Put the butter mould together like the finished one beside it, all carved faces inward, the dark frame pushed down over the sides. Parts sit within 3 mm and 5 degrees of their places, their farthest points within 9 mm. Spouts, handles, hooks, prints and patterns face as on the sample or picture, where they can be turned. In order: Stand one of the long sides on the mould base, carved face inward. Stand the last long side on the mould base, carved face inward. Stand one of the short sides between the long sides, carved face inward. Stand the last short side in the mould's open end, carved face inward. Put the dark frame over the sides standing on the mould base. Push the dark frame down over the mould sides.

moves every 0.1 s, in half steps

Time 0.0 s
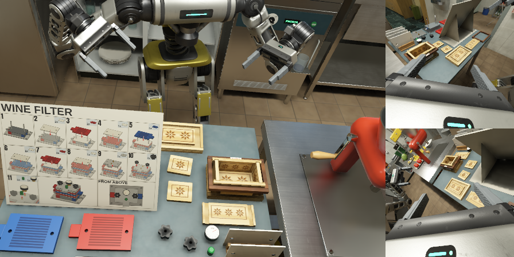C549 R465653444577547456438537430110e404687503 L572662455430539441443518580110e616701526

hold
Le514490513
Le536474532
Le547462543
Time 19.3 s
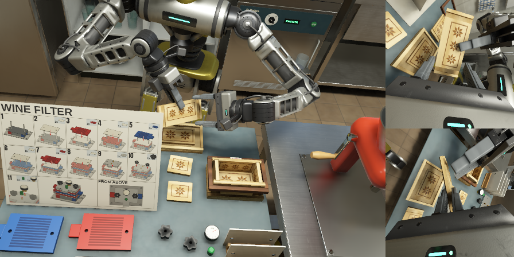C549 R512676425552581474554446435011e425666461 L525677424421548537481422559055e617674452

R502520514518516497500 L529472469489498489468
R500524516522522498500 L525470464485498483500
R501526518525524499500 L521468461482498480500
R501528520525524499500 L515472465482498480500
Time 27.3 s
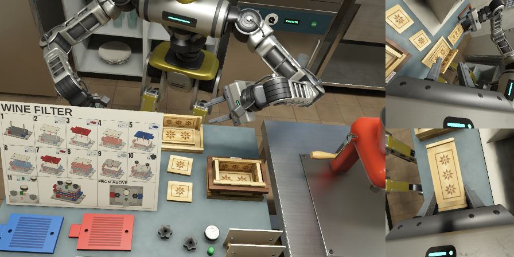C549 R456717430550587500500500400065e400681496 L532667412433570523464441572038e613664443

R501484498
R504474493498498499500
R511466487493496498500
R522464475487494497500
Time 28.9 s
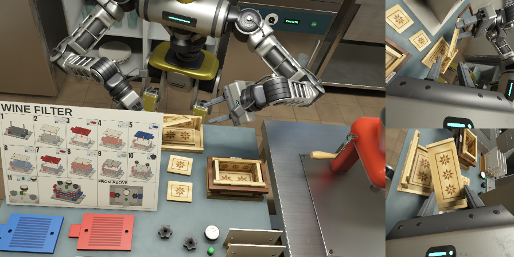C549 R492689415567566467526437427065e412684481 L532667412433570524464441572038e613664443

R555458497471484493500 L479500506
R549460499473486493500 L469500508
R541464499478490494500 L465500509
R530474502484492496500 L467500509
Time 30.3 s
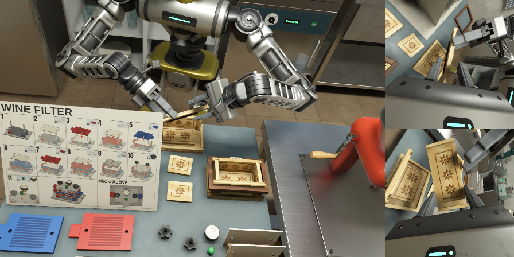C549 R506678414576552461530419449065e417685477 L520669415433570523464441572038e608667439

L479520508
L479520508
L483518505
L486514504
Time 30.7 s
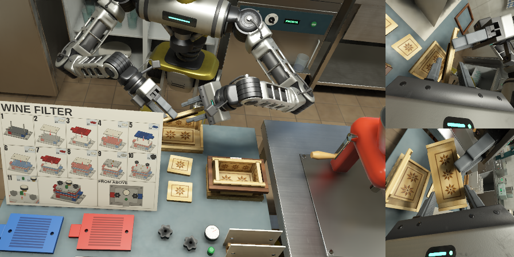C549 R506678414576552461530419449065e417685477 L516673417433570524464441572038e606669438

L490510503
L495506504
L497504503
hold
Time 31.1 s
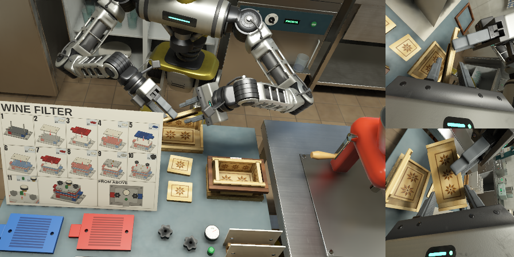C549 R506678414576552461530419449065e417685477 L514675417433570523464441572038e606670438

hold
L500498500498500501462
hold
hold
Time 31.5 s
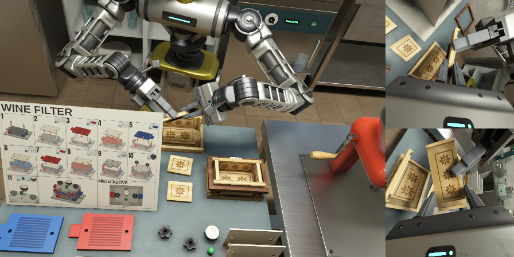C549 R506678414576552461529419449065e417685477 L514674417433570523463442572011e606670439

L500500500
R500500500500500500519
hold
hold
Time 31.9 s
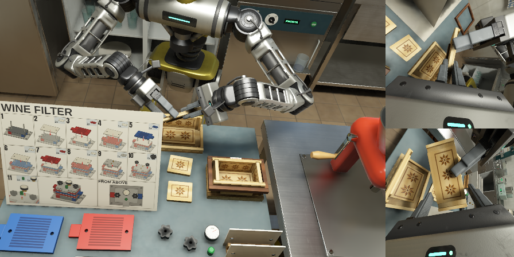C549 R506678414576552461529419449084e417685477 L514675417433570523464441572011e606670439

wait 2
R495496504
R486492508 L500500500
R474486511502502499500 L500504500498502499500
R465482516506504498460 L498508501493506498500
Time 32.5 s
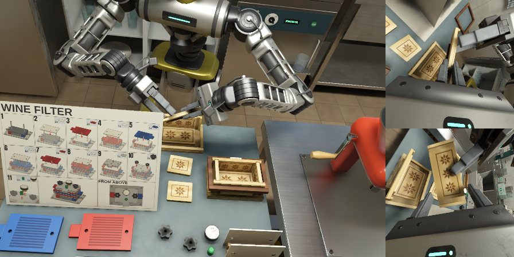C549 R503677416576552461529419449084e414684479 L515675417433570523464442573011e606670439

R455478518512508497460 L499514502486510495500
R449480520515514494460 L499522502482514495500
R446482521519518493484 L499528502478518494500
R446486521523520492500 L497532503473520493500
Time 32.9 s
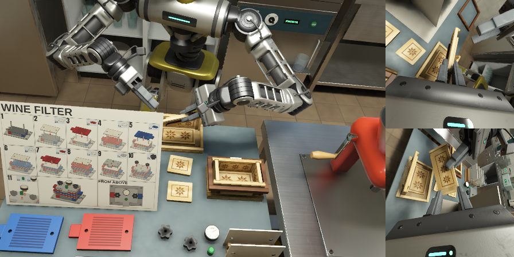C549 R491672420574554459520425437036e407682484 L514680418438576520470454584011e605670438

R445488519526520491500e473494530 L497534503471522491500
R443488520526522491500 L499532502471522491500
R443488520525522491500 L498532501473522491500
R445488519525522491500 L496532501473522493500
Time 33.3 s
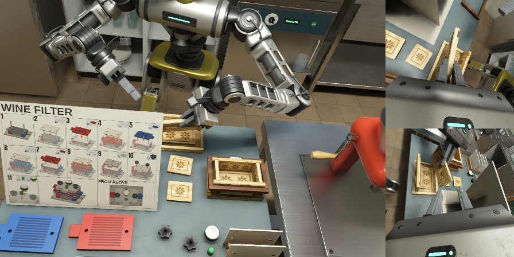C549 R479669425571557458503438422036e401679492 L513687418446583512483475595011e603671438

R445490517526522491500 L496532501473520493500
R445488519526520491500 L498532501473518493500
R451488518523518494500 L498530501478516494500
R458490514519516495500 L499526502484514496500
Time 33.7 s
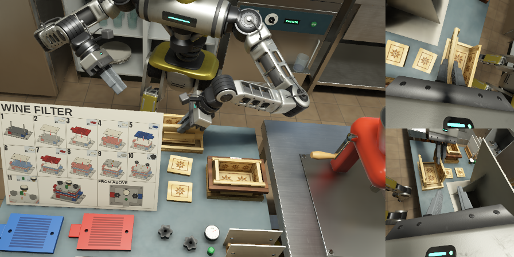C549 R467666429568561458487454412036e395675499 L513694418452588502496495600011e603672438

R470494510514512496500 L498520501491508498500
R481498507508508498500 L500514500496502499500
R492500502 L500506500
L500502500500500500500
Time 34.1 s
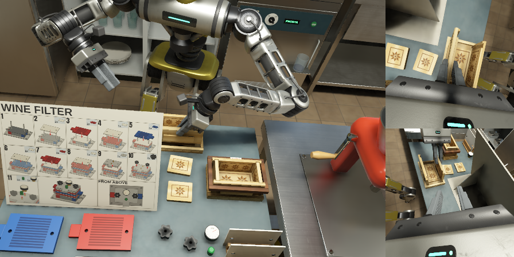C549 R462666430566562458480461410036e393673502 L513698418453588500500500600011e603673439

R500500500 L500500500
hold
hold
L499500498499500496500
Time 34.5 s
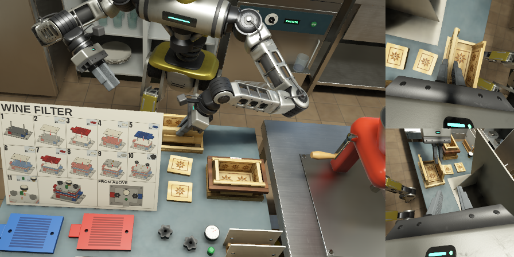C549 R462665430566562458480461410036e393673502 L513698418453588500500500600011e603674439

L499504498500500494500
L498508499500500494500
L500514500500500494500
L500516500
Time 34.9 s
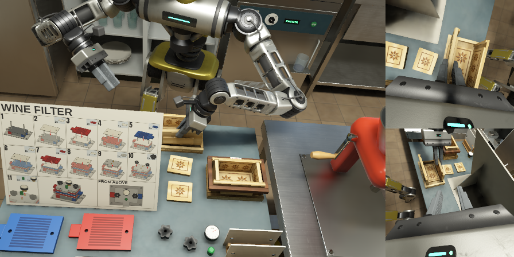C549 R462666430566562458480461410036e393673502 L512700418458591500500500600011e601674437

L498514501
L496510501
hold
L500504500499500504500
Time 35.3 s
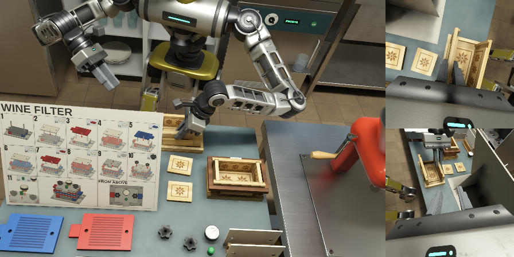C549 R462666430566562458480461410036e393673502 L512702418458591500500500600011e601675438

L504506499499500511500
L504510501
L502512501
L500508500
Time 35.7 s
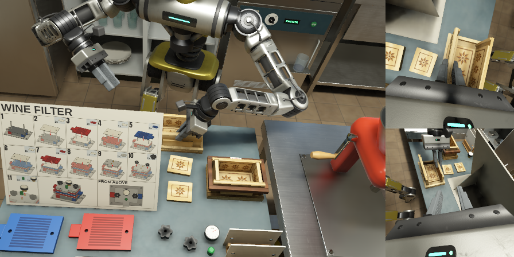C549 R462666430566562458480461410036e393673502 L512704418453588500500501600011e604676440

hold
hold
L502500499500500500514
hold
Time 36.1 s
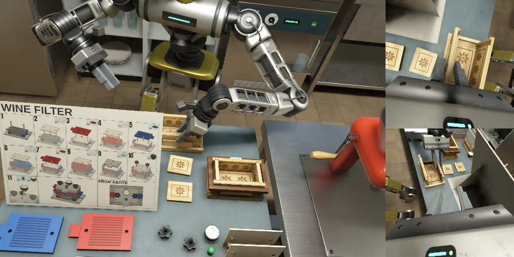C549 R462666430566562458480461410036e393673502 L513704418453588500500500600025e604676441

L500500500
hold
L500496500
L500488500
L500476500
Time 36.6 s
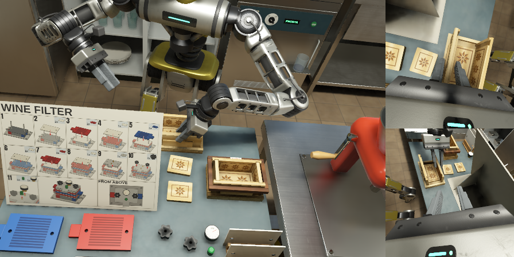C549 R462666430566562458480461410036e393673502 L513704418453588500500500600025e604675440

L499464498502496499500
L501452496501490498540
L504448493503484497540
L506452490505478495540
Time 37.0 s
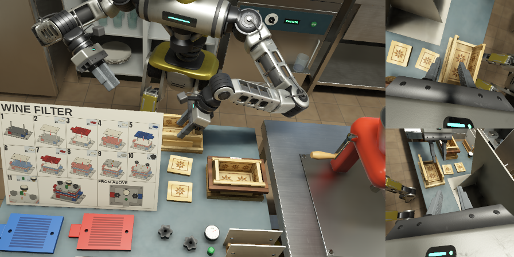C549 R462666430566562458480461410036e393673502 L513695417454589498495499600042e602672437

L507464488505472495540
L506480486505468495535
L508494483506466492500
L508504483506466492500
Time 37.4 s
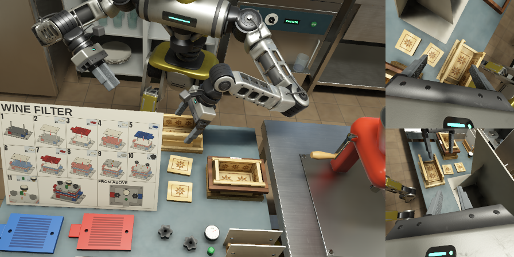C549 R462665430566562458480461410036e393673502 L514688415459591492473496596102e600669434

L508508485506466492500
L508512485507466494500
L508514485505466495500
L506514486506466492500
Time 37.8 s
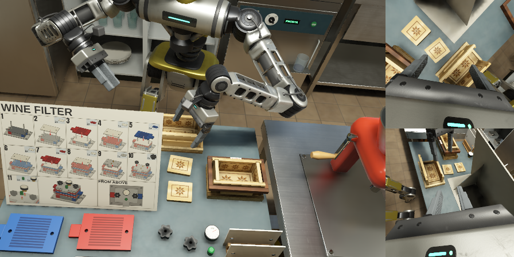C549 R462665430566562458480461410036e393673502 L516690411467593487448494585102e598669433

L504514484506466492500
L502514485504468493500
L500514485506466492500
L498514484507466494500
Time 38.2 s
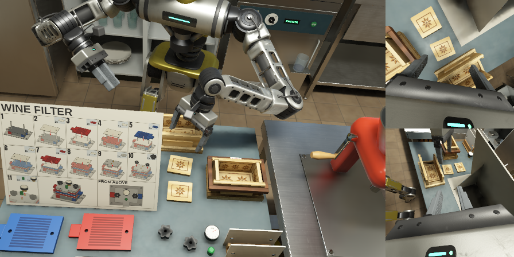C549 R462665430566562458480461410036e393673502 L517693408476596484428494569102e594669432

L497514482505466495500
L496514485504466493500e480490487
L496516486506466492500e482484486
L498518484507466494500e480488489
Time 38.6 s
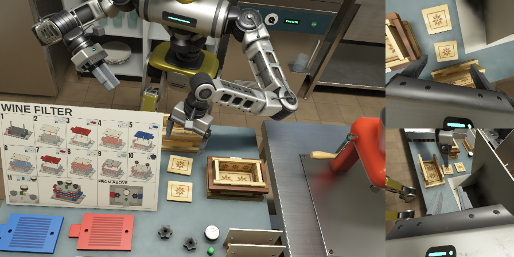C549 R462665430566562458480461410036e393673502 L516697404487598483410496544102e590668429

L498520486507468494500e483488490
L499520488504470493500e483488490
L499520488505472495500
L499518490503478497500
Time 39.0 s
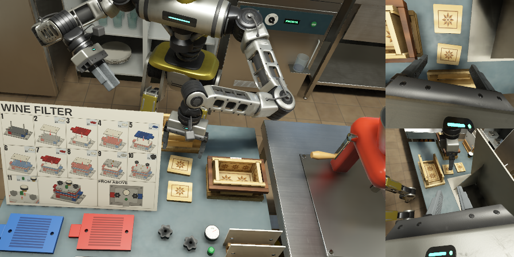C549 R462666430566562458480461410036e393673502 L516701401495599485402499521102e586666427

L500514494503486497500
L501508498501492498500
hold
hold
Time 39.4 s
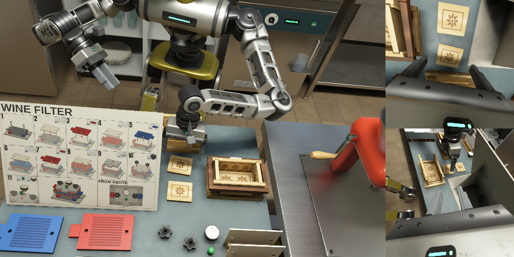C549 R462666430566562458480461410036e393673502 L516704400498599486401500514102e584667427

L500500500
hold
L500504500
L500510500
L499518498
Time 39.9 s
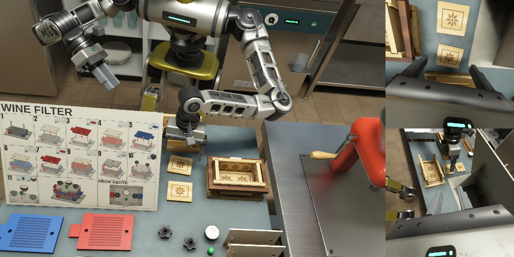C549 R462666430566562458480461410036e393673502 L516705400498599486401500514102e584667427

L499526496
L499532498
L499536498
L499534498
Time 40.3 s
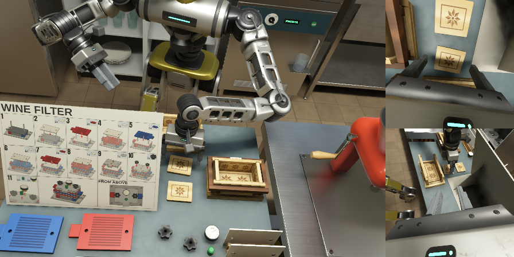C549 R462665430566562458480461410036e393673502 L516712399498599486401500514102e585670428

L500530500
L500524500
L499520498
L499516498
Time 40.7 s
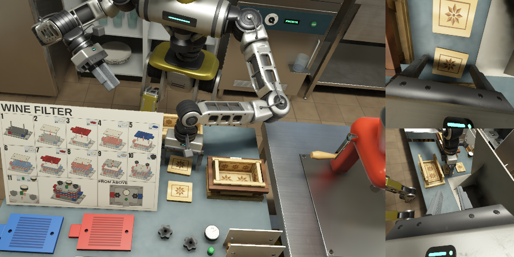C549 R462665430566562458480461410036e393673502 L516718399498599486401500514102e585672429

L500512500
hold
hold
L500500500500500500460
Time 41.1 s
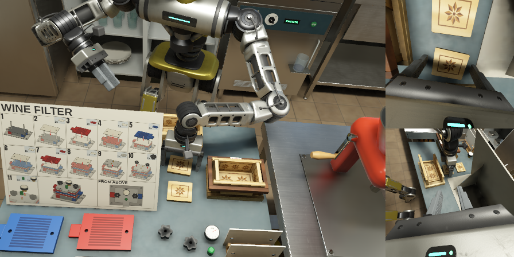C549 R462665430566562458480461410036e393673502 L516719399498599486401500514102e585673430

L500500500500500500460
L500500500500500500460
L500500500500500500490
R500500500502500499500 L500498500500500500490
R500500500503504497500 L500492500500500500490
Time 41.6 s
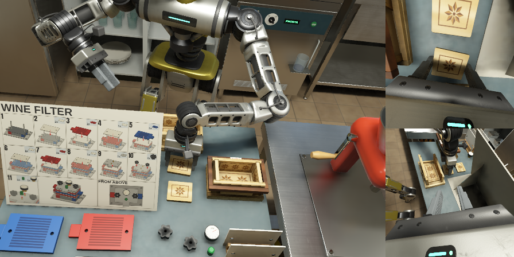C549 R462665430566562459480461410036e393673502 L516719399498599486401500514075e585673430

R500500500507506496500 L500482500
R498500501514510496500 L499466498499502502500
R500500500517516495500 L499452496497506505500
R500500500521520492500 L499440496494512508500
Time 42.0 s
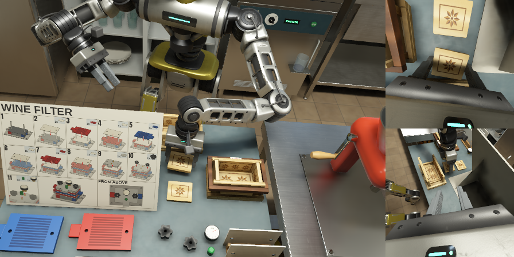C549 R462666430565564459471471409036e393672501 L516712399496599485401498516074e586670429

R498502501525522491500 L496432499493518512500
R498502501526524491500 L490432503490522517500
R500500500528524490500 L483438507489526520500
R501502502528522490500 L478448516489528520500
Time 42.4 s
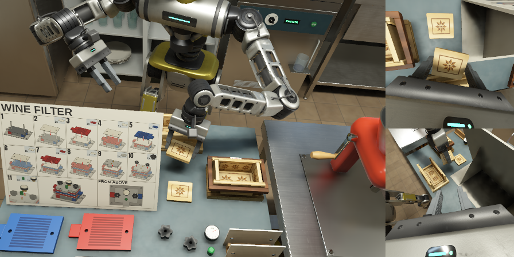C549 R462666430563567461454492412036e392671499 L514697399481596480406488533074e590666429

R498502501526522491500 L473454522489528520500
R499502502526524491500 L469460529487528522500
R501500502526524491500 L467466532487528522500
R501500502526522491500 L464472535489528522500
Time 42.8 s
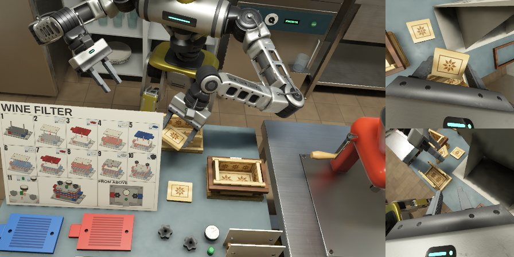C549 R462666431561571464439513422036e393669497 L507688405461589477418479554074e594666430

R500500500526522491500 L462474535489528522500
R500500500526524491500 L460474536487528520500
R501502502526524491500 L458476536487528520500
R499502502526524491500 L454478537487528522500
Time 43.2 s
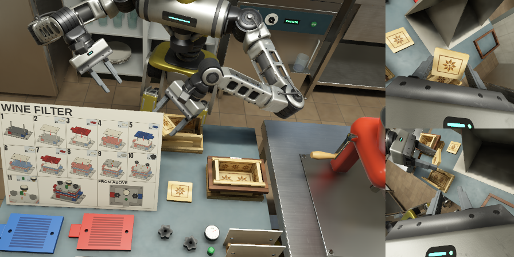C549 R462666431560573468429530436036e393668495 L499683412445581478434474570074e595668431

R499500502526524491500 L452480538489528522500
R501500502526522491500 L450482536489528520500
R500500500526522491500 L446482538487528522500
R500500500526524491500 L442488539487528522500
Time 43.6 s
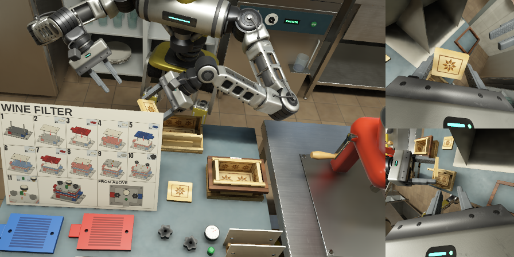C549 R462666431560575473422549461036e393667494 L487678422427567486458472586074e592672432

R501500502526524491500 L440492537487526520500
R501502502526522491500 L441496535490524517500
R501500502526522491500 L448500531492520517500
R501500502523520492500 L460504521493514512500
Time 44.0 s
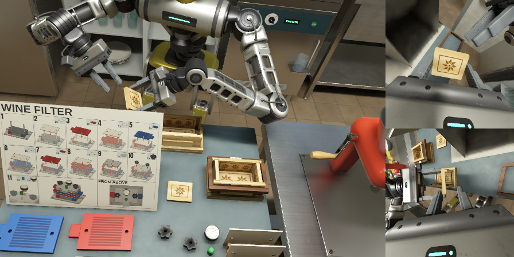C549 R462666432561576478421560487036e393666492 L474677429417556496478475594074e585677432

R501500502519516495500 L473504516496510507500
R500500500515512496500 L488502508
R500500500509508495500
L500500500
